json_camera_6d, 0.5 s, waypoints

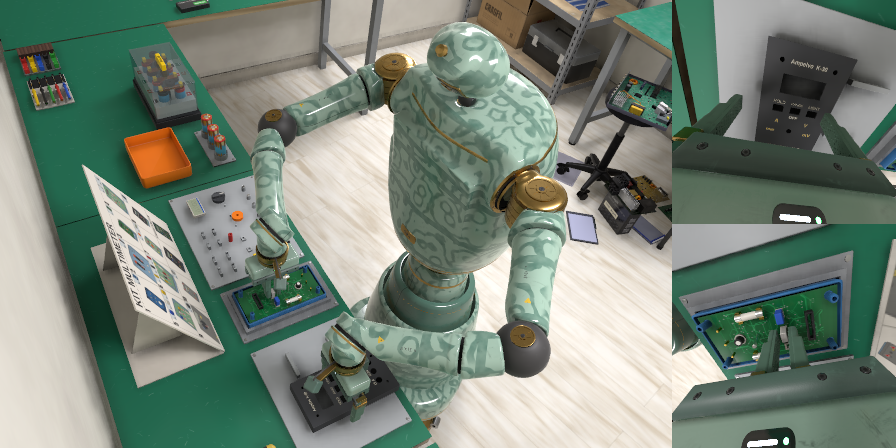R -148 153 1342, -8 68 73, -87 31 -38, 14. L 10 342 1183, -8 67 73, -48 -67 56, 110. Base. Camera 1953, 8 -67 -73
{"right": {"position": [-0.148, 0.153, 1.342], "rotation": [0.482, 0.669, -0.567, -0.873, 0.309, -0.378], "gripper": 0.014}, "left": {"position": [0.010, 0.342, 1.183], "rotation": [-0.874, 0.307, -0.376, -0.479, -0.672, 0.565], "gripper": 0.110}, "base": [0.000, 0.000, 0.000]}

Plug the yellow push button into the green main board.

{"right": {"position": [-0.148, 0.136, 1.329], "rotation": [0.481, 0.670, -0.566, -0.873, 0.305, -0.381], "gripper": 0.014}, "left": {"position": [0.009, 0.342, 1.183], "rotation": [-0.870, 0.311, -0.383, -0.487, -0.668, 0.563], "gripper": 0.110}, "base": [0.000, 0.000, 0.000]}
